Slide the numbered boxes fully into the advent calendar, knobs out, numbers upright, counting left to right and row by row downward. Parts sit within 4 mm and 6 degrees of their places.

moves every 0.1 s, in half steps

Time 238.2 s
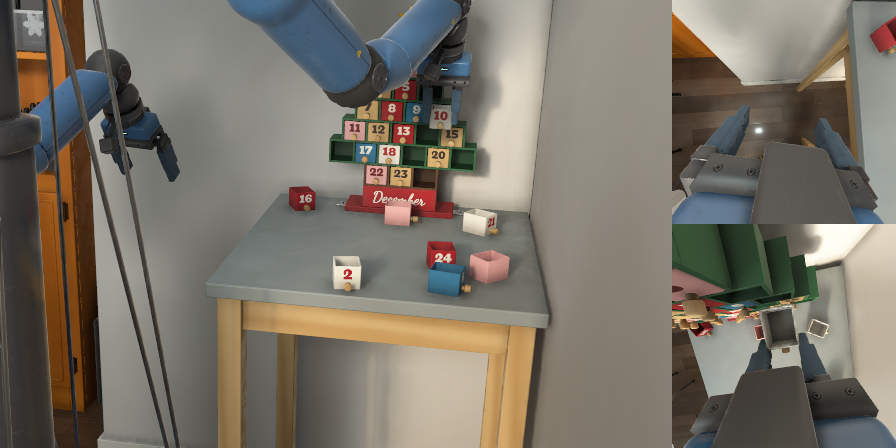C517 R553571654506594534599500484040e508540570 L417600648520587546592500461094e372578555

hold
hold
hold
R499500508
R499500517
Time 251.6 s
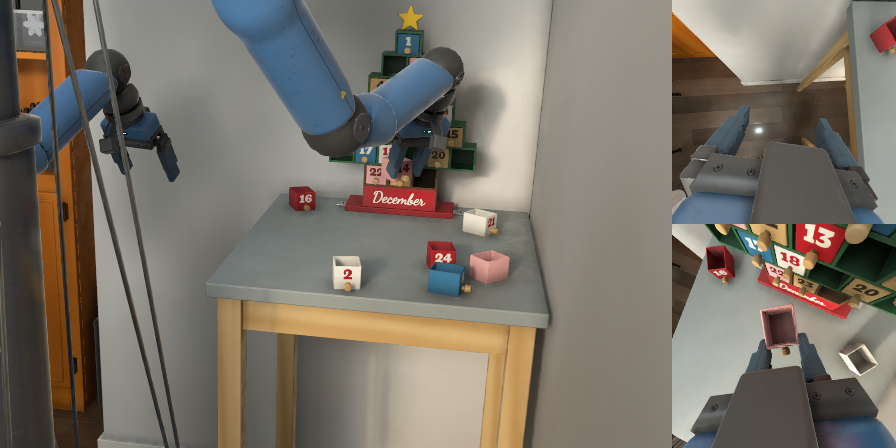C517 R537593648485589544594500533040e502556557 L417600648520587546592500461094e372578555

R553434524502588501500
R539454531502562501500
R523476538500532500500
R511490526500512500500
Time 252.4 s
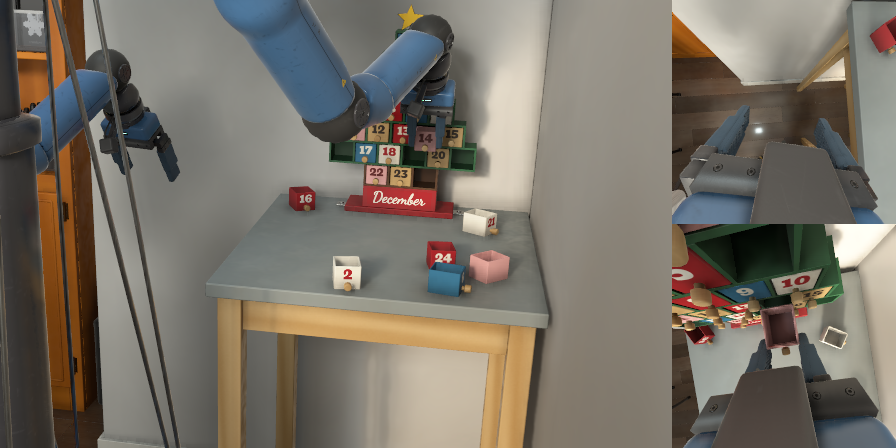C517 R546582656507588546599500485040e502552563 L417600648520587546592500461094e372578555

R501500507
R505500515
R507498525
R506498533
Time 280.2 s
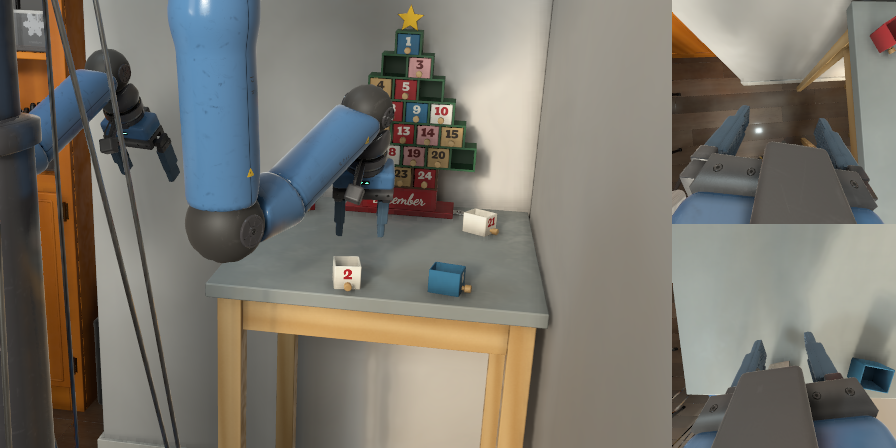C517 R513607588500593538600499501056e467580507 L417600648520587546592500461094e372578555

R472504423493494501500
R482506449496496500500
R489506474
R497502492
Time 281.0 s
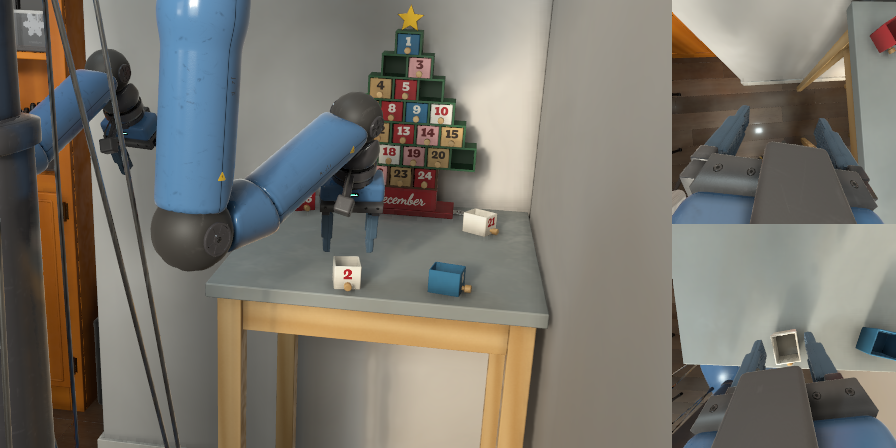C517 R509611576499594534600500504056e459579498 L417600648520587546592500461094e372578555

R501554498
R501534498
R500518500
hold
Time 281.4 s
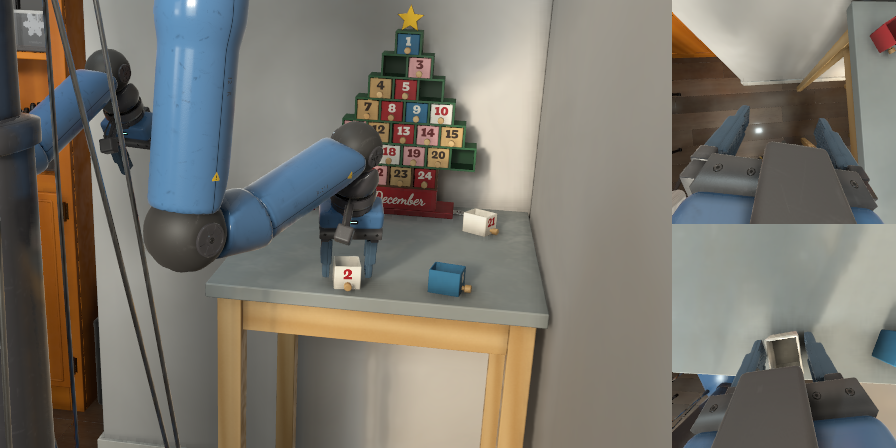C517 R509620576498594534600500505056e458579497 L417600648520587546592500461094e372578555

hold
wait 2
R498500499500500500480
hold
hold
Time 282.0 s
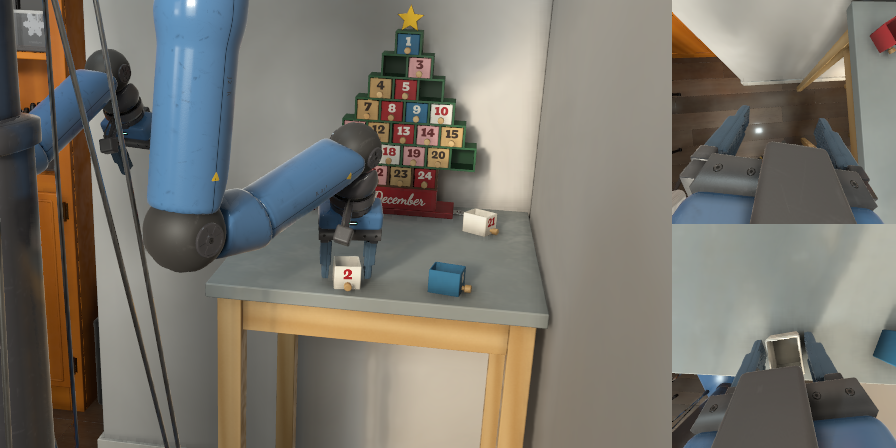C517 R509620576499594534600500505051e458579496 L417600648520587546592500461094e372578555

hold
hold
hold
R502496501
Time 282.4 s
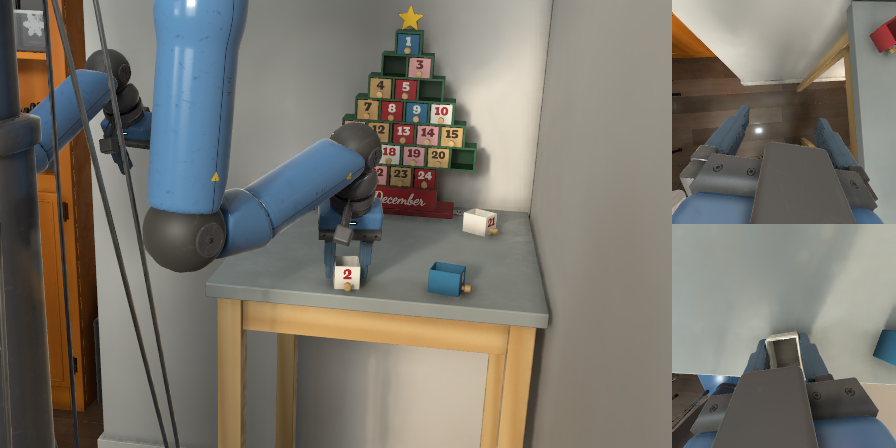C517 R509620576499594534600500505043e458579496 L417600648520587546592500461094e372578555

R502482505500496500500
R503470514500490500504
R504478536499474502500
R507492555499460502500
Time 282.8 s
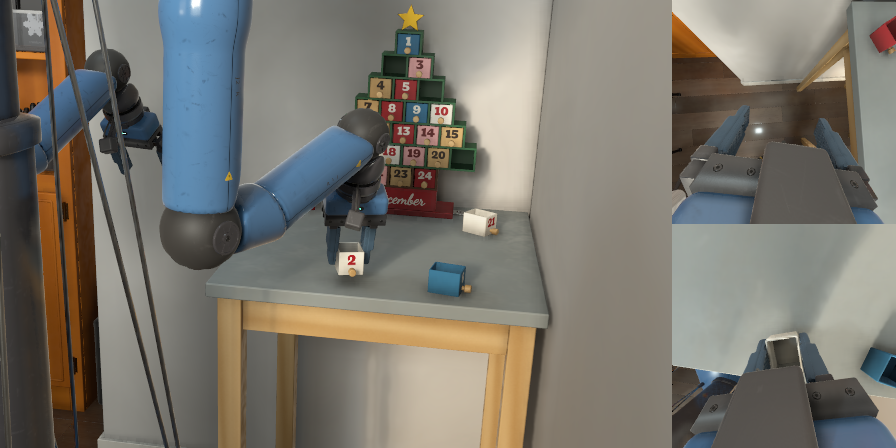C517 R510615582493594533598500519043e462579501 L417600648520587546592500461094e372578555

R508504553500462500500
R505510539500472500500
R503516519500486500500
R500520504
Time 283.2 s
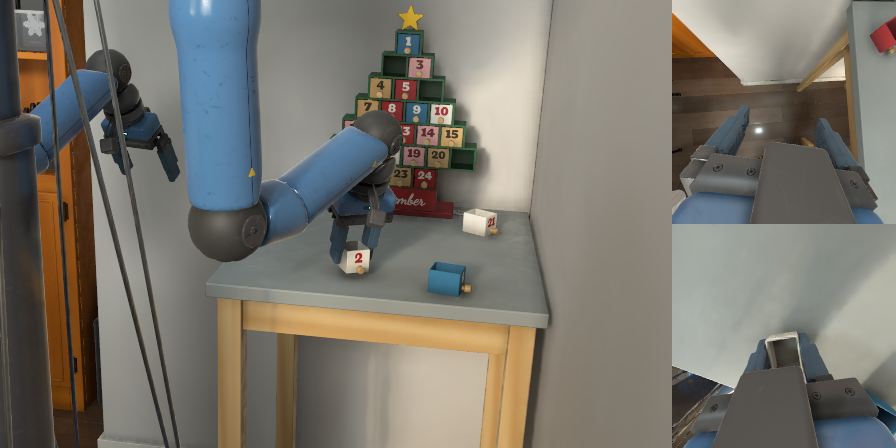C517 R511618589487594531593501536043e469580509 L417600648520587546592500461094e372578555

R501514498
hold
R500500500
hold
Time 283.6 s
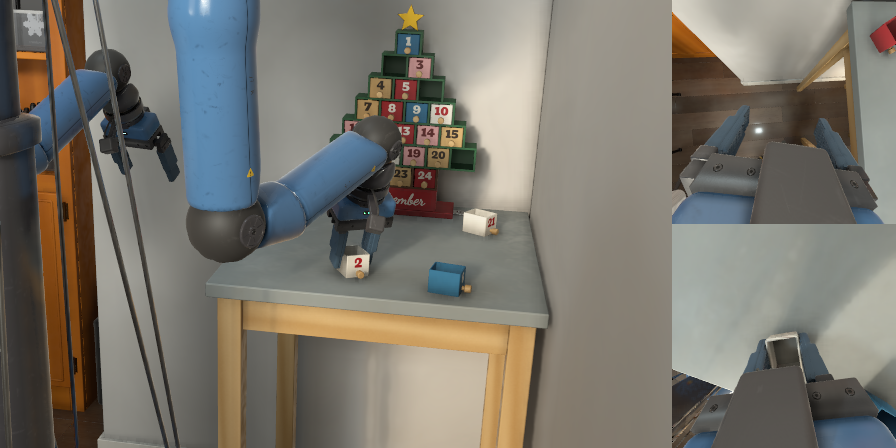C517 R511620589488594532593500536043e469580509 L417600648520587546592500461094e372578555

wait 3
R500498500
hold
hold
R500498500500500500513
hold
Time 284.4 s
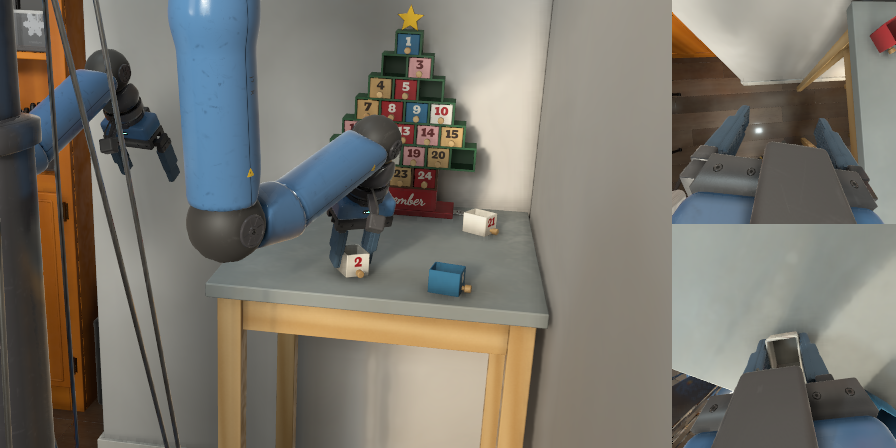C517 R511619589488594532593500536043e469580509 L417600648520587546592500461094e372578555

hold
hold
hold
hold
R502500496502500501500
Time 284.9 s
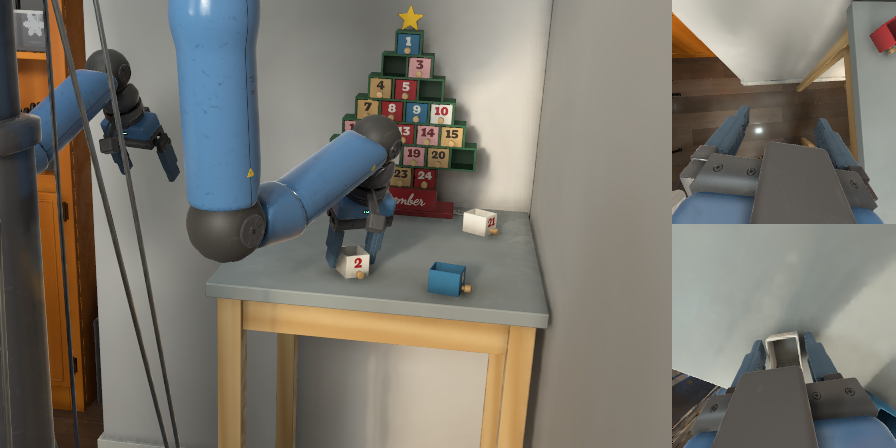C517 R511619589488594532593500536056e469580509 L417600648520587546592500461094e372578555

R505500483508500501500
R511500468516500504500
R512500462517500505500
R511498468516500504500
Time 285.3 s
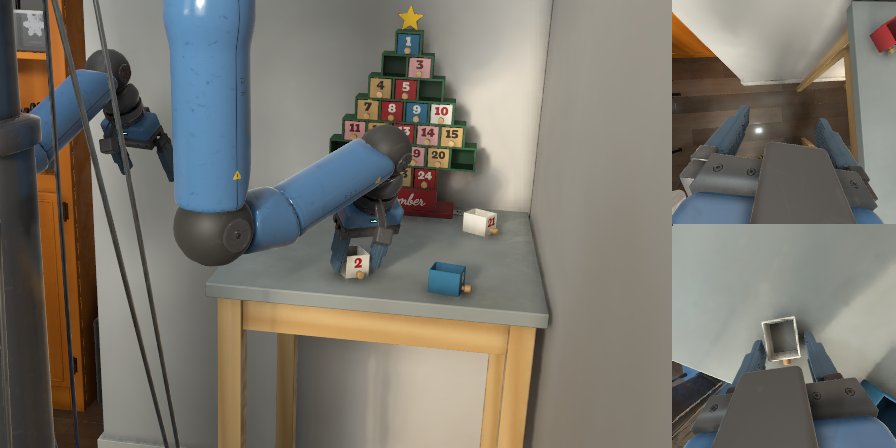C517 R513619583485590540593500536056e465580505 L417600648520587546592500461094e372578555

R505500483509500504500
R502500494
hold
hold
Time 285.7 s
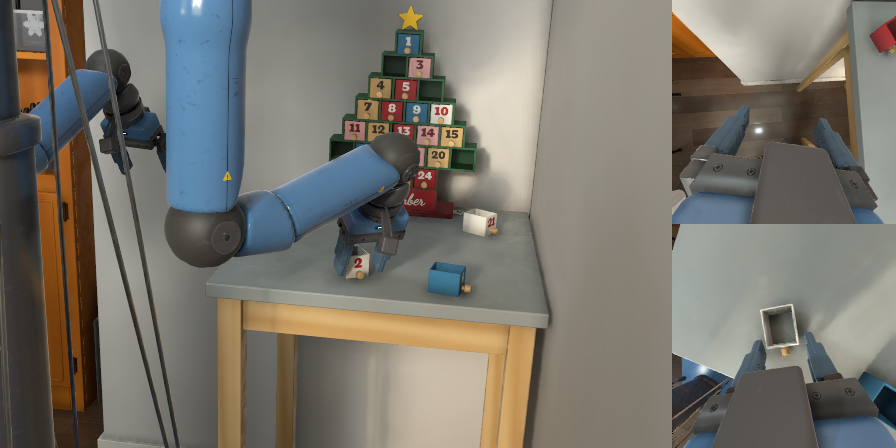C517 R514619581483588544593500536056e463580504 L417600648520587546592500461094e372578555

R498500499500500500478
hold
hold
hold
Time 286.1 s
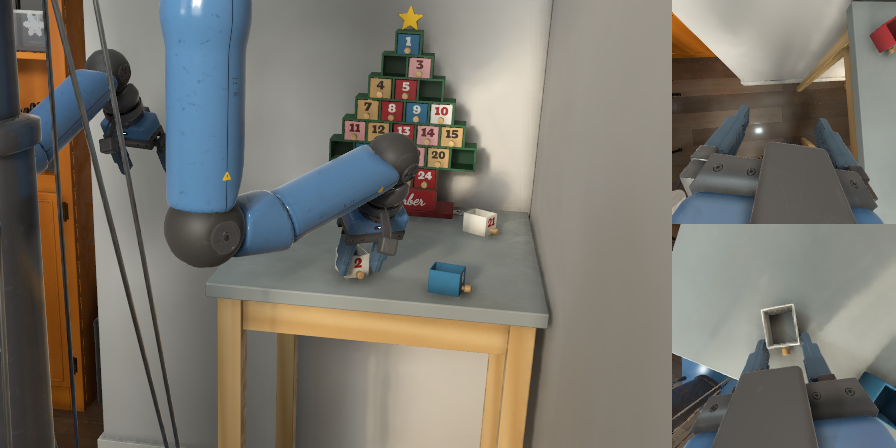C517 R513619581483588544593500536041e463580504 L417600648520587546592500461094e372578555

hold
hold
R500494500
R502468501
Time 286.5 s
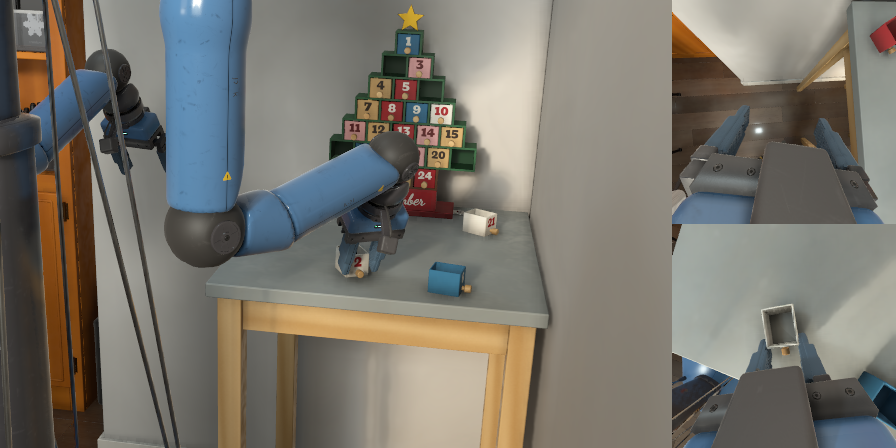C517 R513618581483588544593500536040e463580504 L417600648520587546592500461094e372578555

R502438505498502499500
R506416526498506499500
R510406554500510500500
R517412579501516503500
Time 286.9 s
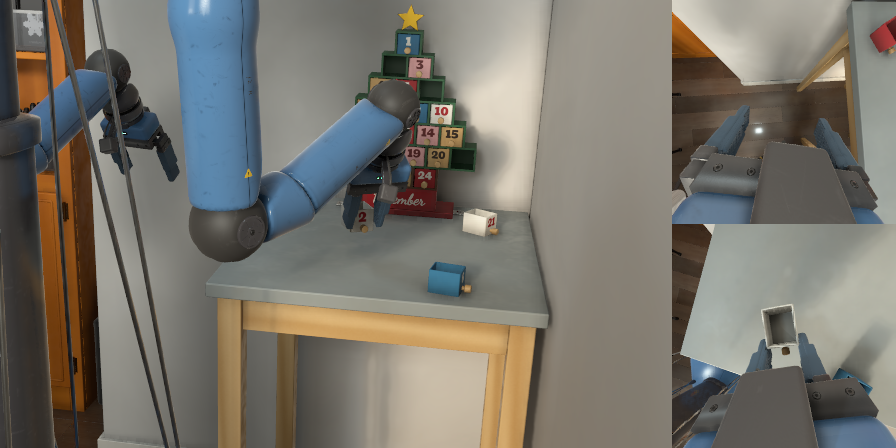C517 R515599589487589544596499529040e469580509 L417600648520587546592500461094e372578555

R520420593501518503500
R522422598500520500500
R522424598500520500500
R522424598500520500500
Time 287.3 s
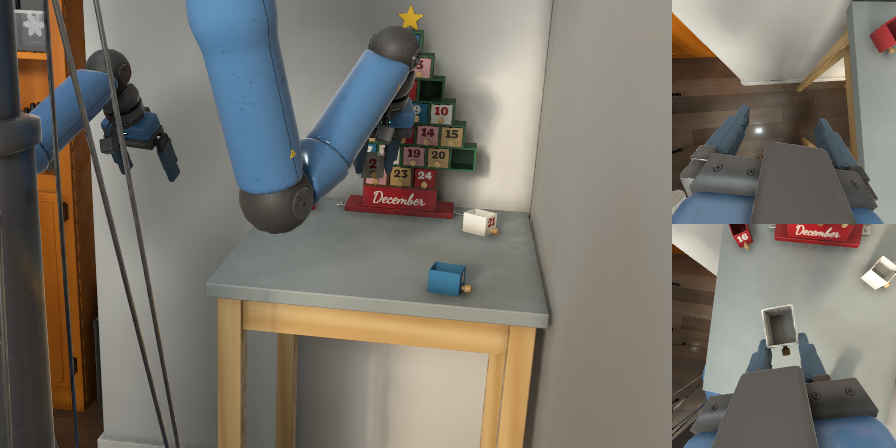C517 R520582611493589546599500515040e483576528 L417600648520587546592500461094e372578555

R521422600501520498500
R519422599503520499500
R520424597502522501500
R523424596500522500500
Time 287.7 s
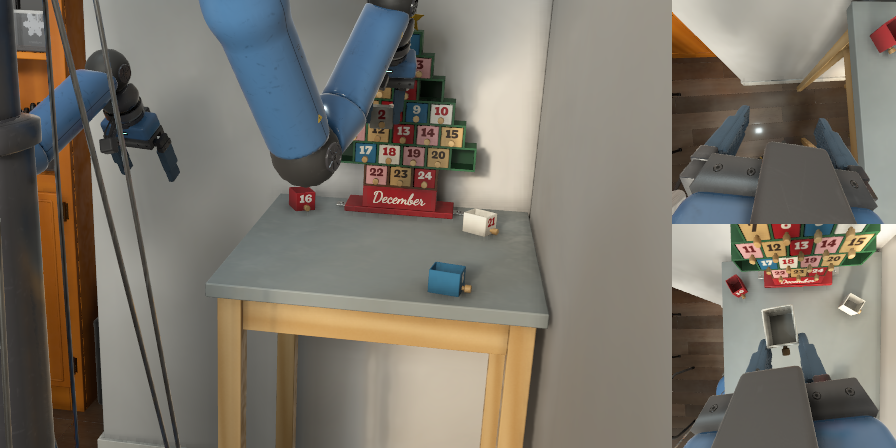C517 R524565633501589546600500498040e492565550 L417600648520587546592500461094e372578555

R523424596501520498500
R520432591503518499500
R516444585503514499500
R514464569500508500500
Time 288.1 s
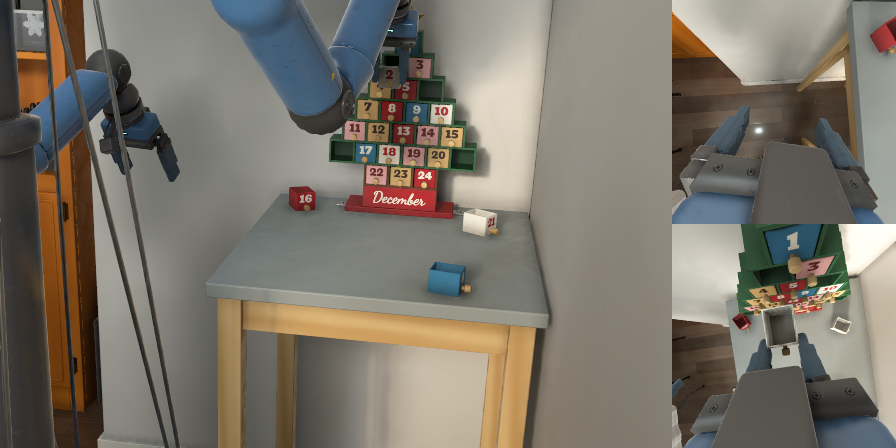C517 R527551653507589546599500486040e496550568 L417600648520587546592500461094e372578555

R511482550500504500500
R506494526
hold
hold
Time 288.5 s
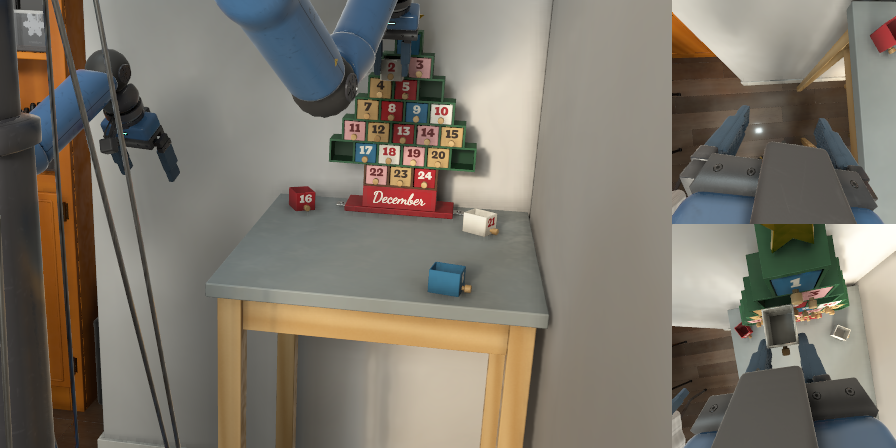C517 R528550659507589546599500485040e497544572 L417600648520587546592500461094e372578555

hold
hold
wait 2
R500502500
hold
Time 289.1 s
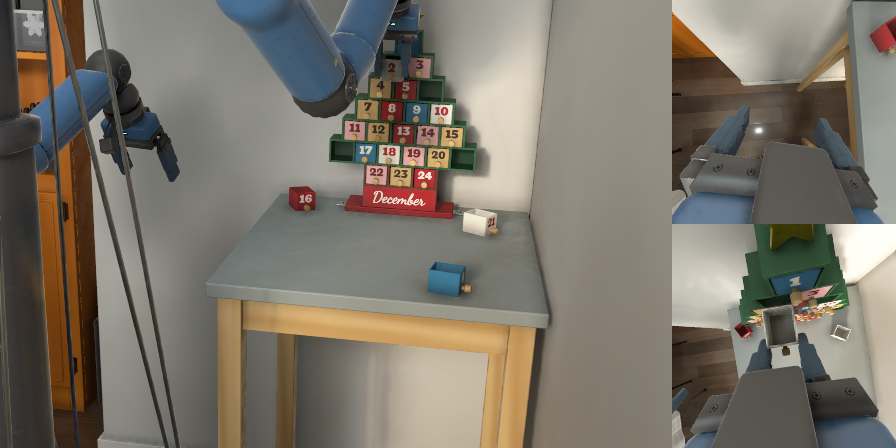C517 R529550658507589546599500485040e497545572 L417600648520587546592500461094e372578555

hold
hold
R501496503503500499500
R504492506505500498500
R503494508
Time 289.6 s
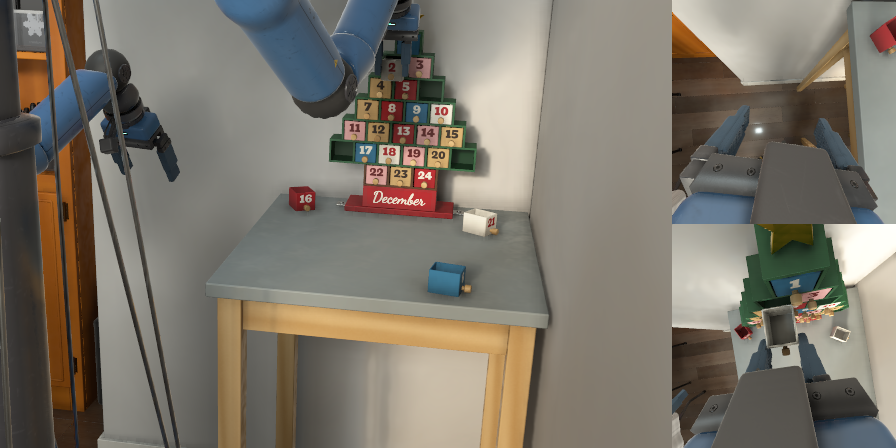C517 R529550659508588548599500485040e497545572 L417600648520587546592500461094e372578555

R502496510
R502498520
R506500533
R507500540
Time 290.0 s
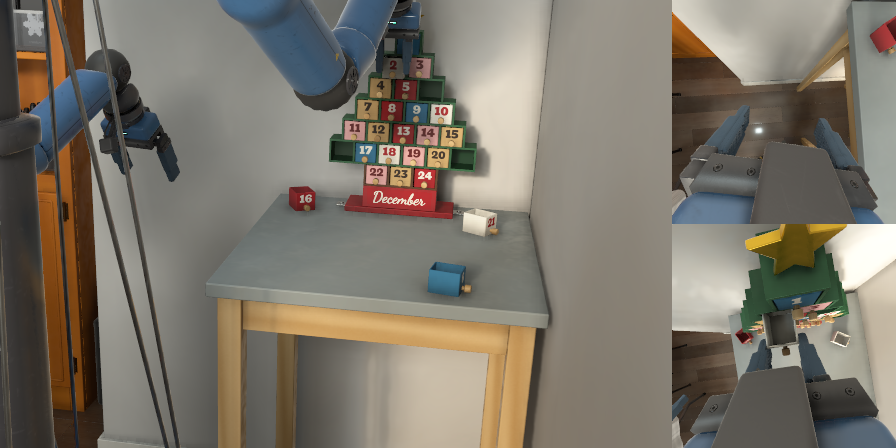C517 R530549664508587548599500485040e498542575 L417600648520587546592500461094e372578555

R506500537
R503500523
hold
hold
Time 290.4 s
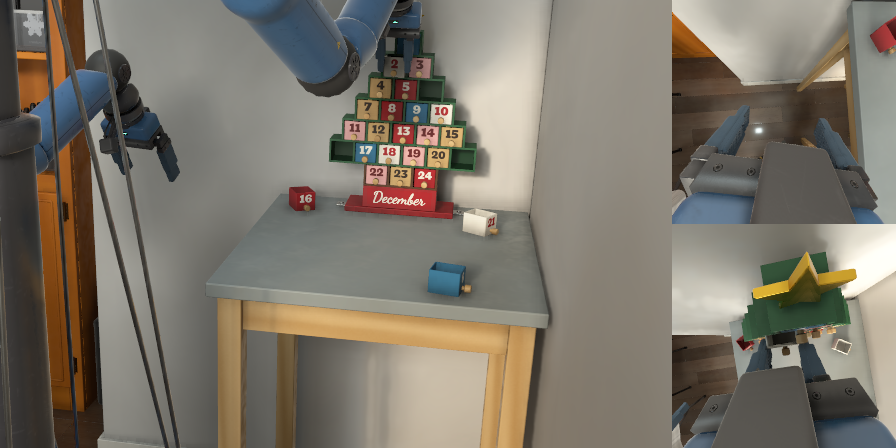C517 R531550669508587548599499485040e498538577 L417600648520587546592500461094e372578555

hold
R500498500500500500516
hold
hold
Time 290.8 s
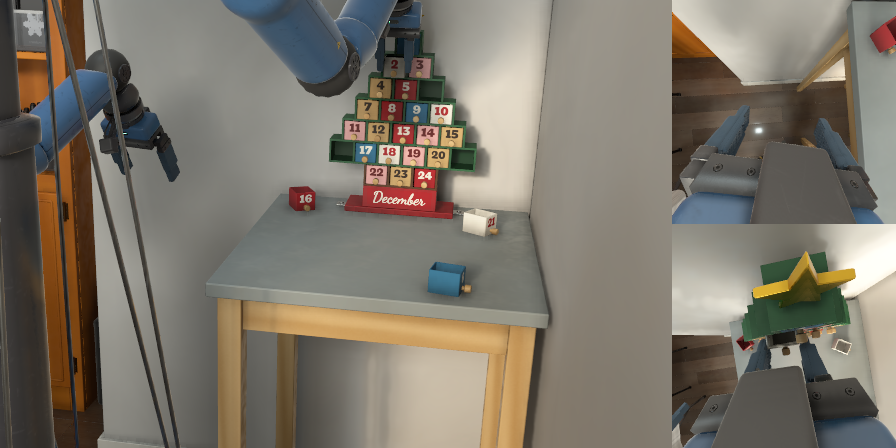C517 R531549669508587548599499485049e498538577 L417600648520587546592500461094e372578555

hold
R498500495
R494504478
R495508461
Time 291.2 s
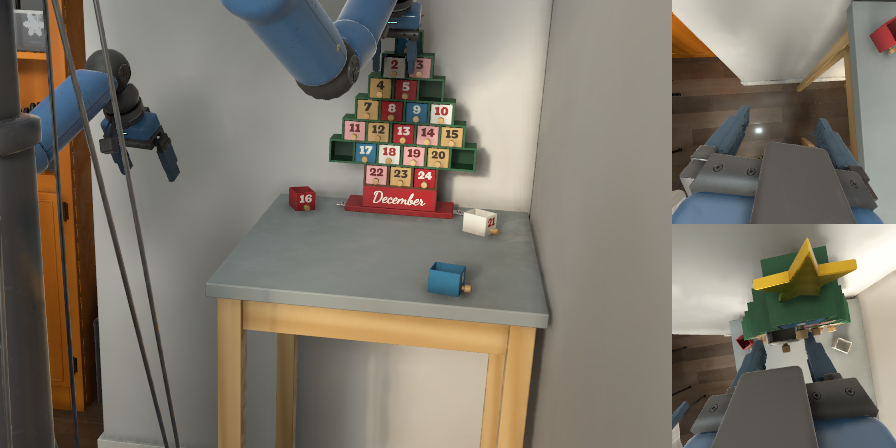C517 R530550667508587548599499485056e498540576 L417600648520587546592500461094e372578555

R514514456
R533518462499502502500
R536516481
R530510502500500500500
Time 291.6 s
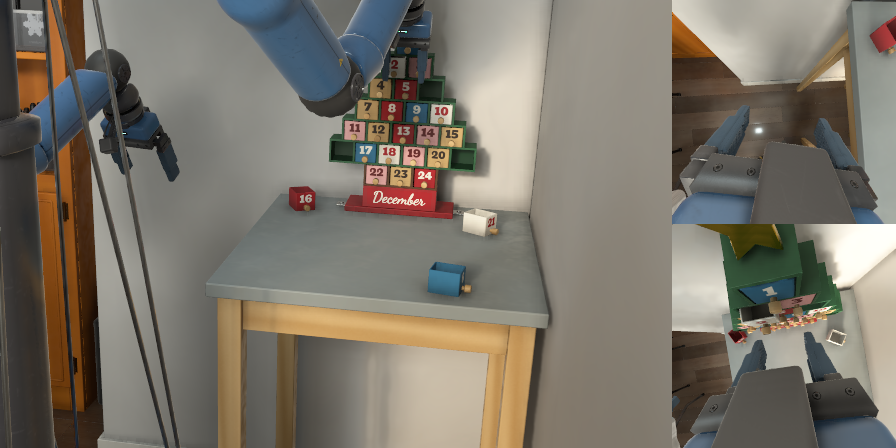C517 R535553660508587548599500484056e500544571 L417600648520587546592500461094e372578555

R519502521
R507498529
R503498525
R501498513
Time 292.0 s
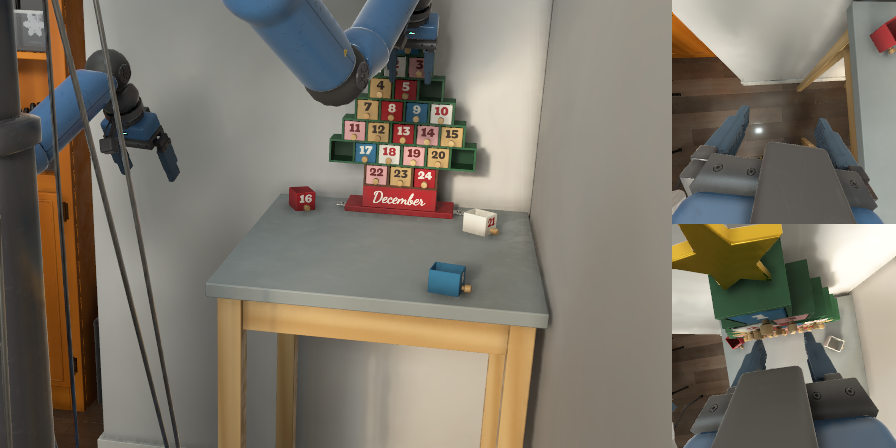C517 R538554665508588548599500484056e501540574 L417600648520587546592500461094e372578555

R502498505
R501498503
hold
hold
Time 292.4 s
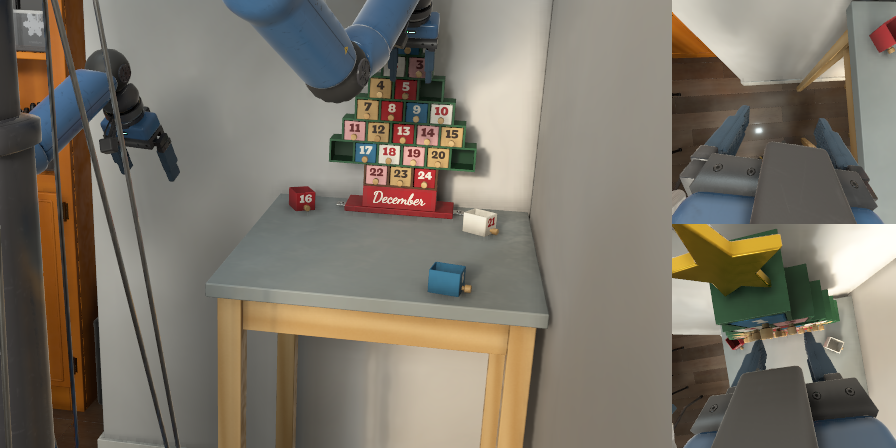C517 R538553665508588548599500484056e502539574 L417600648520587546592500461094e372578555

R508502486502506501508
R523506466502512501500
R551520456500524500500
R579530457501536498500
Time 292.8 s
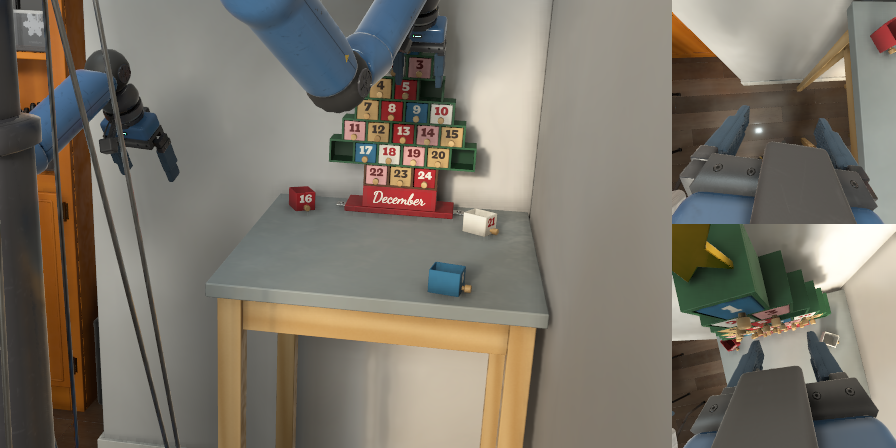C517 R544556660512587547597500474064e503543571 L417600648520587546592500461094e372578555

R592534461501540498500
R597538460500542500500
R589536464502540501500
R577532467503534499500
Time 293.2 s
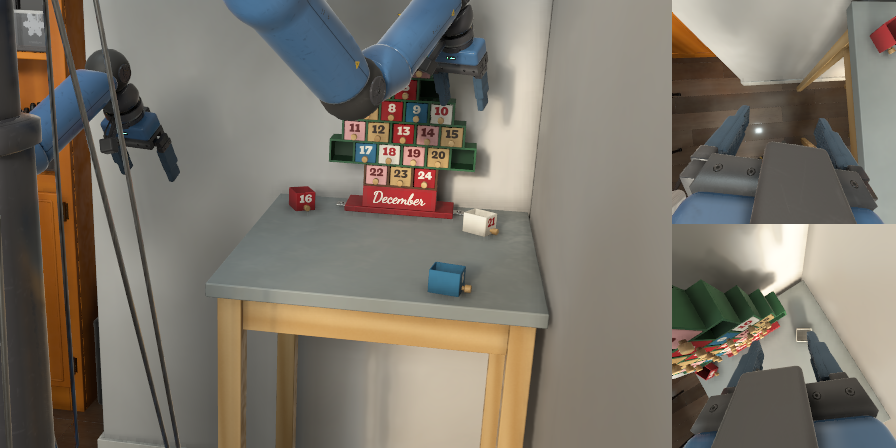C517 R565564652526587542584501446064e508544566 L417600648520587546592500461094e372578555

R557524474501526498500
R536518482498516499500
R516510492500508500500
R504502500501502498500
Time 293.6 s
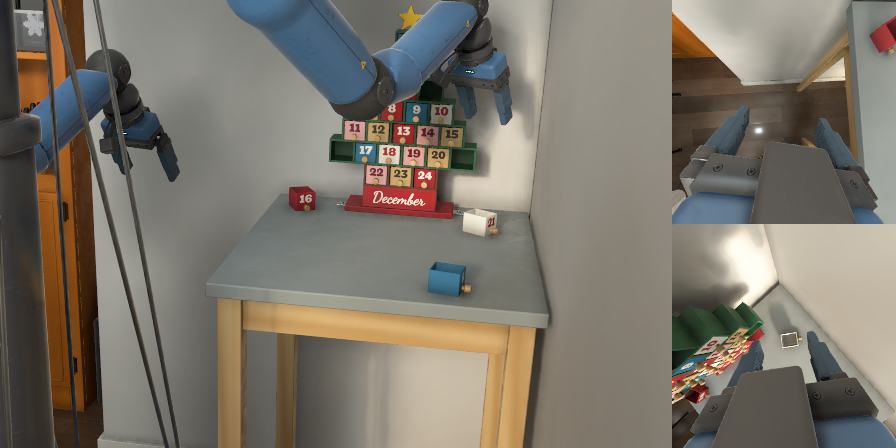C517 R574568648532587538576501435064e510544565 L417600648520587546592500461094e372578555

hold
hold
hold
hold
R498502499 L500502500
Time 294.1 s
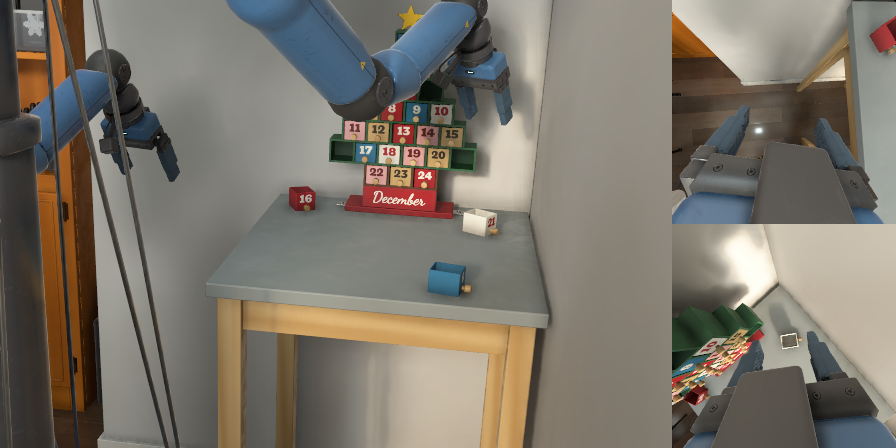C517 R574568648533586538576500435064e510544565 L417600648520587546592500461094e372578555

R498512499e500512500 L500512500e500512500
R500524500e502526501 L500524500e500528500
R500536500e502538501 L500536500e500538500
R500546500e500542500 L500546500e499542497
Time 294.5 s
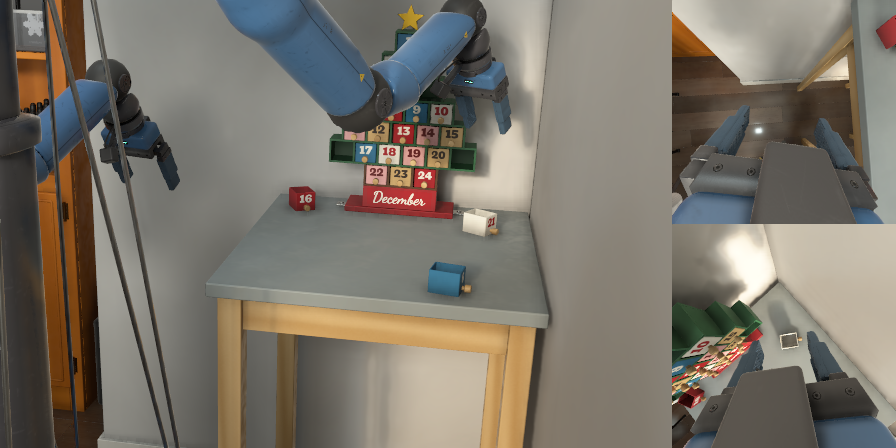C517 R574574648533586538576500435064e510550565 L417606648520587546592500461094e372583555

R500552500e499544497 L500552500e498542495
R500544500e501542498 L500546500e499540497
R500538500e500540500 L499538497e500540500
R500536500e502540501 L499536497e500540500
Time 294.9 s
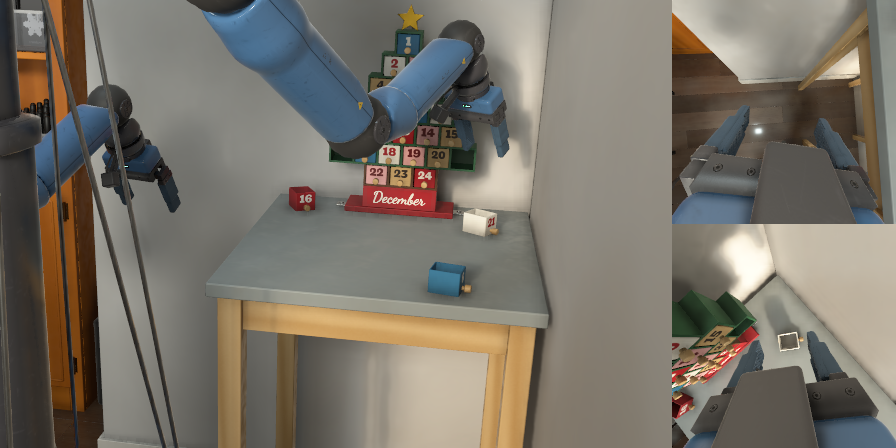C517 R574584648533586538576500435064e510559565 L417616648520587546592500461094e372593554

R501538498e500540500 L500540500e500540500
R500538500e500540500 L500540500e500540500
R500542500e500540500 L500540500e500540500
R498540499e500540500 L500540500e500540500
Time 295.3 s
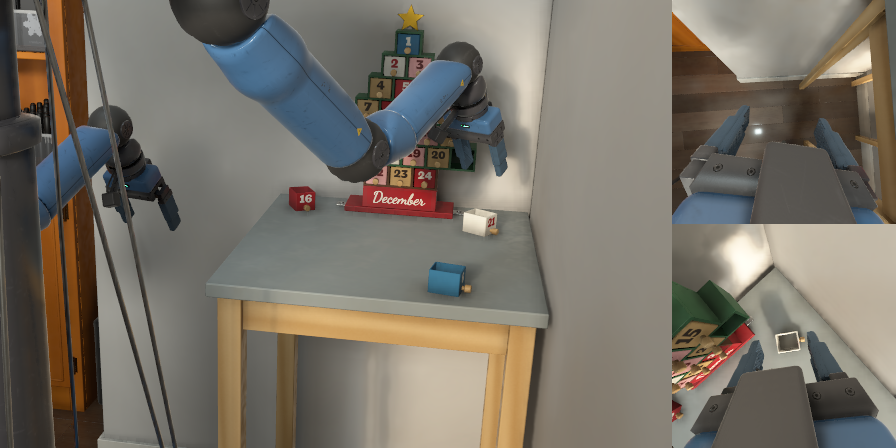C517 R574593648533586538576500435064e510568565 L417625648520587546592500461094e372602554

R498538499e500540500 L500538500e500540500
R500538500e500538500 L500538500e500540500
R500536500e502538501 L500536500e500540500
R500532500e502538501 L500534500e502540501
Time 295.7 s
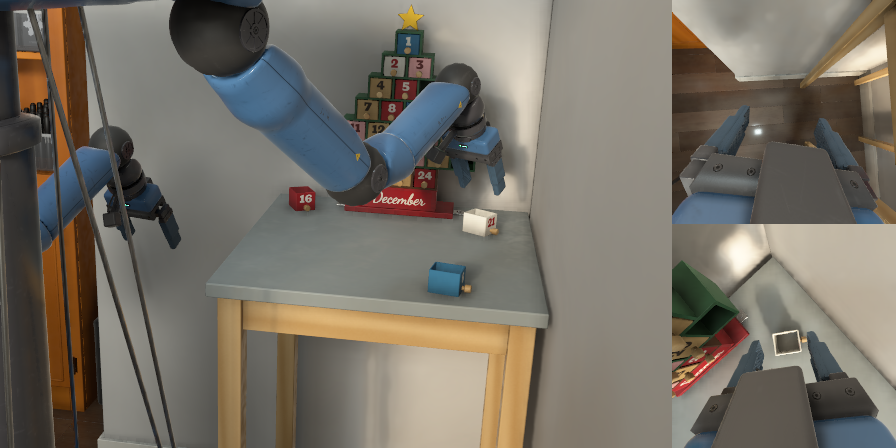C517 R574602648533586538576500435064e510577565 L417634648520587546592500461094e372611554

R500524500e503536503 L500526500e503540503
R501514498e502522501 L498514499e501524503
hold
L500498500
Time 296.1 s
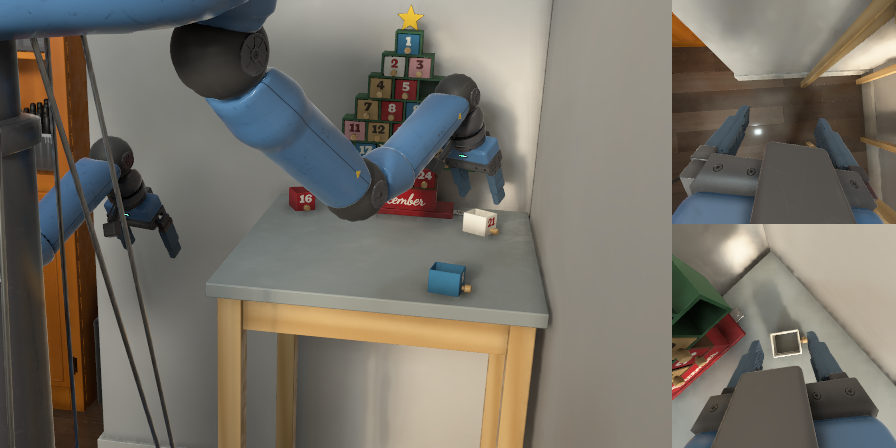C517 R574605648533586538576500435064e510582565 L417638648520587546592500461094e372616555

hold
hold
hold
R499532502
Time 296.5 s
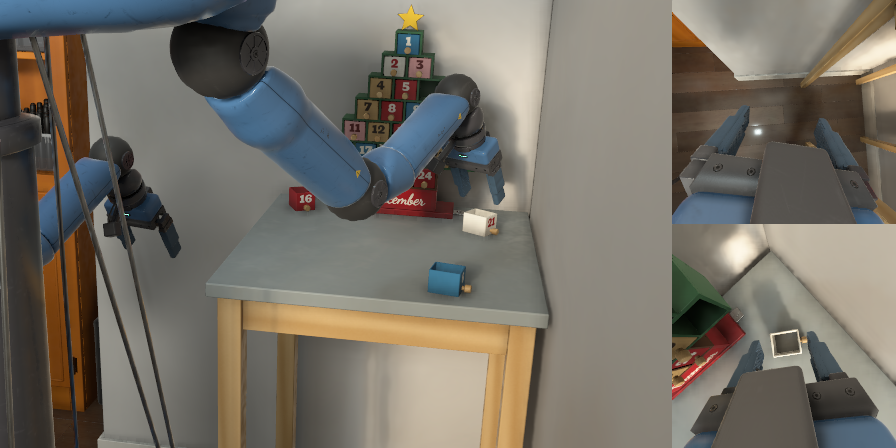C517 R574606648533586538576500435064e510582565 L417638648520587546592500461094e372616555

R499560502499502502500
R499556502
R500536500
R498518499
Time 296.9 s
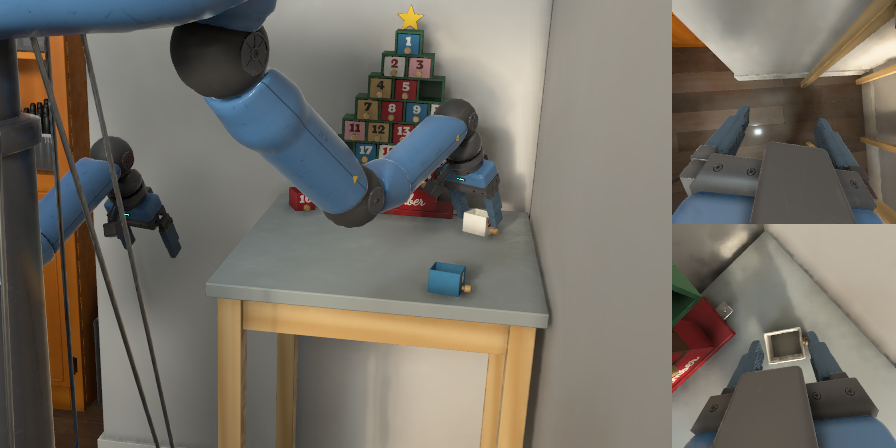C517 R574617648532587537575500434064e509584564 L417638648520587546592500461094e372616555

hold
R500498500
hold
R500500500500500500481
hold
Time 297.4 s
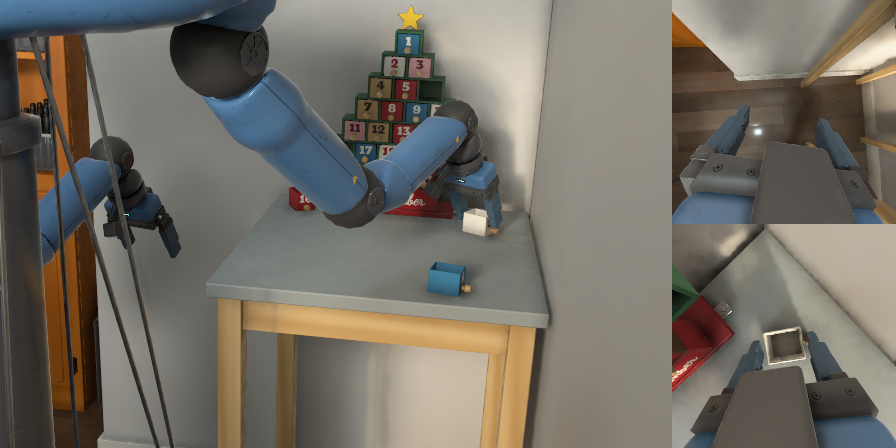C517 R574617648532587537575500434063e509584563 L417638648520587546592500461094e372616555

hold
hold
hold
hold
R500496500
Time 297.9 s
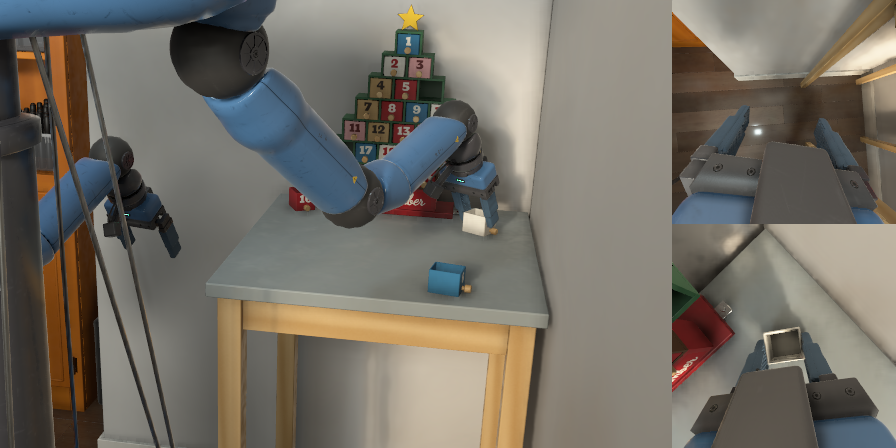C517 R574617648532587537575500434049e509584563 L417638648520587546592500461094e372616555

R496482498501506498500
R487468499501516498500
R464476502500538500500
R448492504500558500500
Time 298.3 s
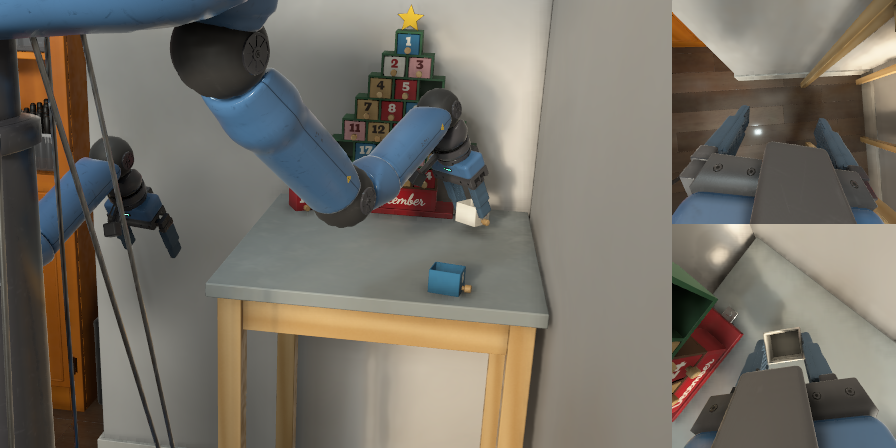C517 R569613648540587530560500420049e506585565 L417638648520587546592500461094e372616555

R448502506500556500500
R459508505500544500500 L500500500
R478518500500526500500
R494524500
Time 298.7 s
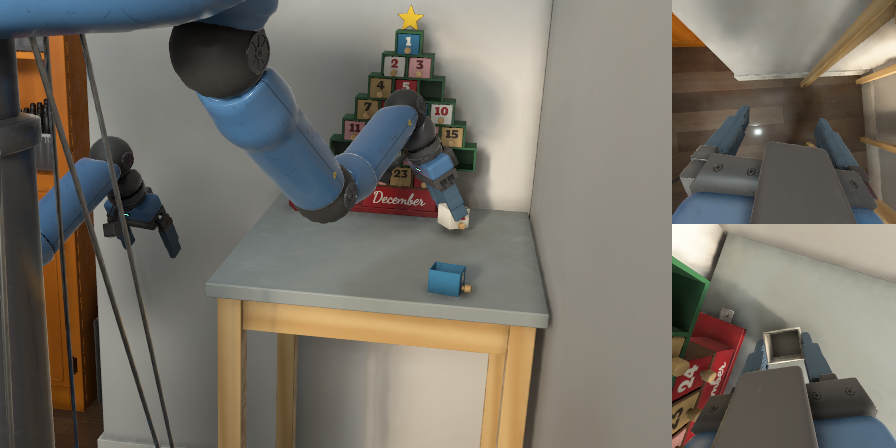C517 R561616649547586518535500406049e499585569 L417638648520587546592500461094e372616555

R500518500
hold
hold
hold
hold
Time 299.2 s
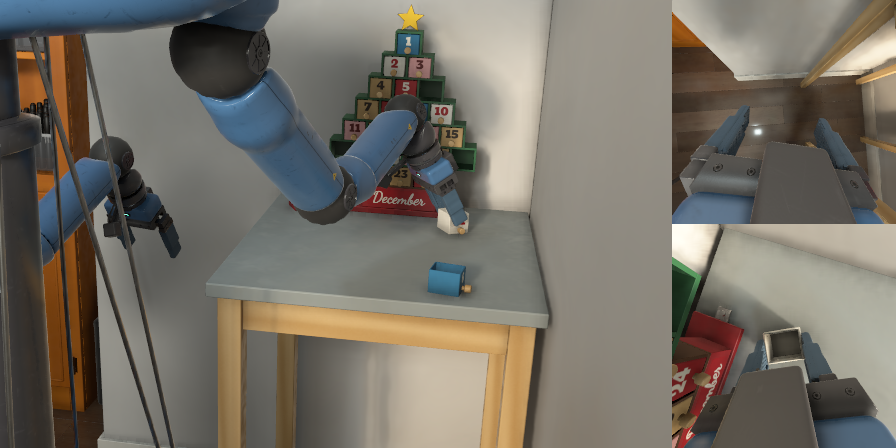C517 R562617649547586518536500407049e499585569 L417638648520587546592500461094e372616555

R500500500500500500516
hold
hold
hold
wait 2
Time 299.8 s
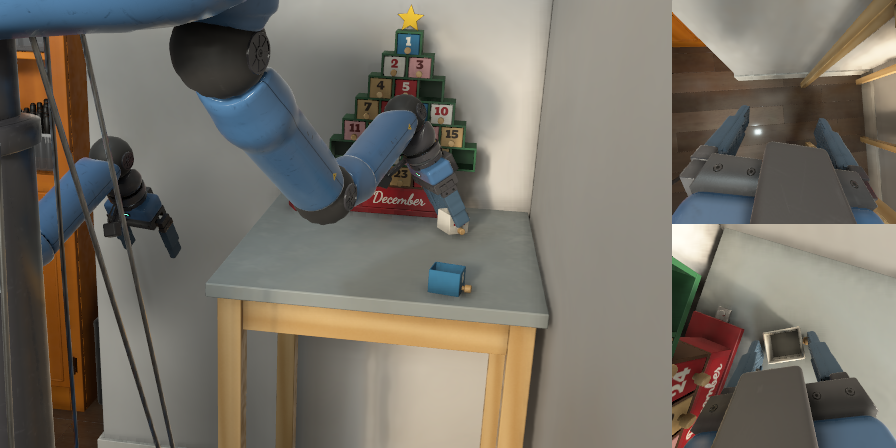C517 R562617649547586518536500407065e499585569 L417638648520587546592500461094e372616555

R498494499
R498472499
R501452498500498500500
R503448499500488500500
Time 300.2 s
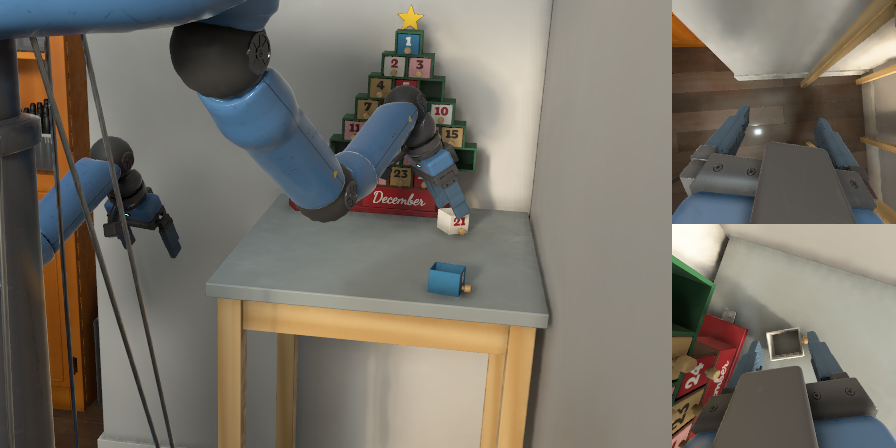C517 R561612649547586519536500407065e499584570 L417638648520587546592500461094e372616555

R503458497499474502500
R505478493497452501500
R508496492497430501500
R506502490499414502500
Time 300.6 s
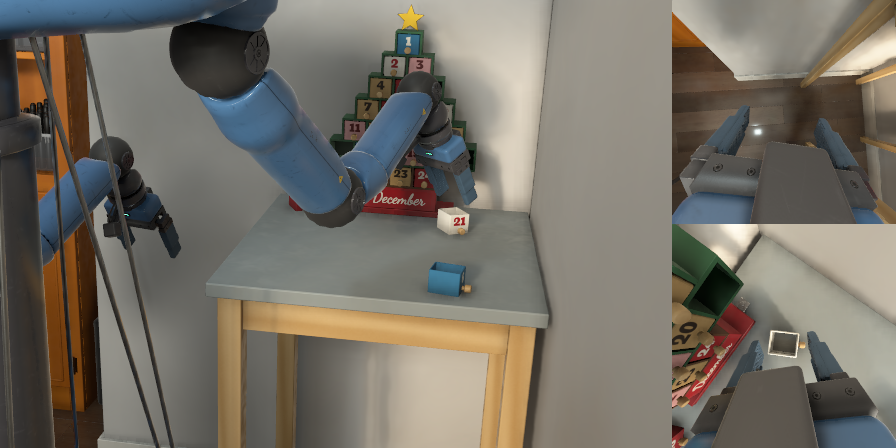C517 R562606648537587532567500426065e503586566 L417638648520587546592500461094e372616555

R505502487499408502500
R506502485499406502500
R505502483497406501500
R503502482498412499500
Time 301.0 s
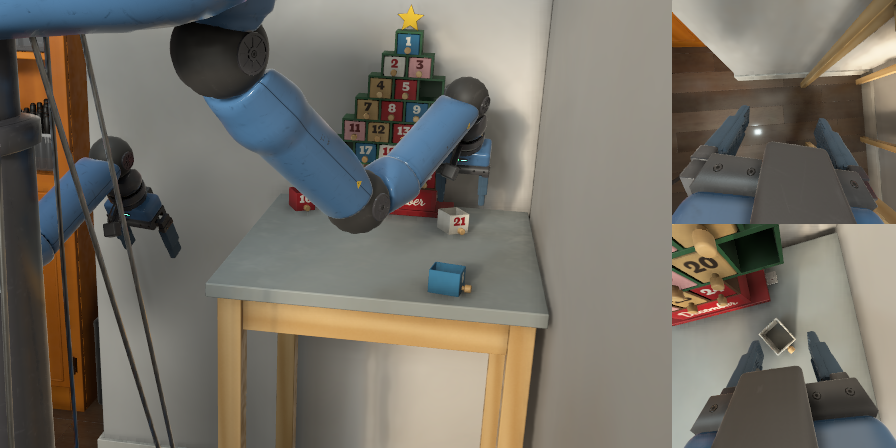C517 R564607645506588547599500488065e512585560 L417638648520587546592500461094e372616555

R502504484500422500500
R501506487500440500500
R501506492498462499500
R500504496498482499500
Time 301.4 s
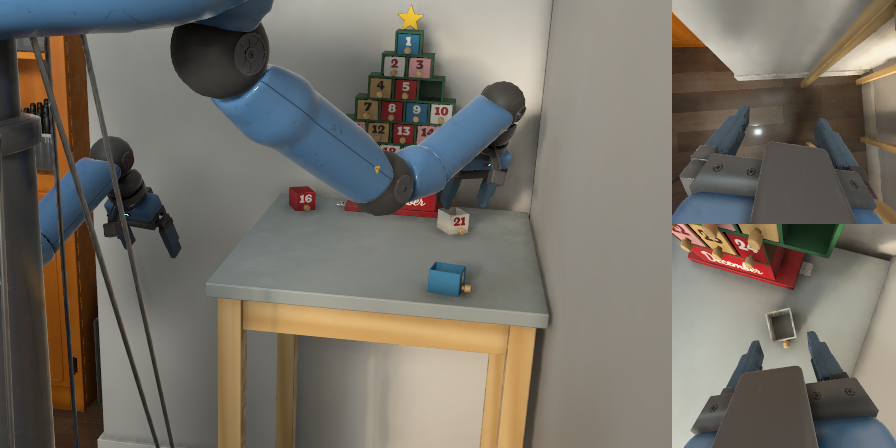C517 R564608642484588544594500533065e520578561 L417638648520587546592500461094e372616555

R501500498500494500500
hold
hold
R497530503
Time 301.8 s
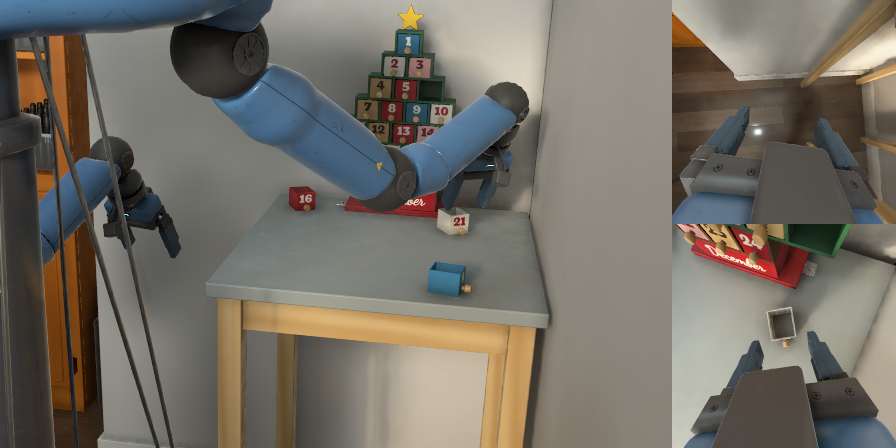C517 R564608642483588544593500536065e520577561 L417638648520587546592500461094e372616555

R494558508
R494556508
R498536506
R499516502
